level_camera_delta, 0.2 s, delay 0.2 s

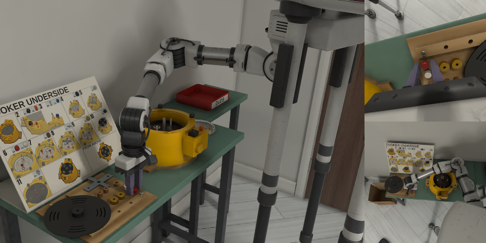R -118 664 992, 0 100 0, -56 0 -83, 26. Base. Camera 1447, 2 41 91, 100 -4 0

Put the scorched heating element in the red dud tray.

R500481500500500500500 B500500500
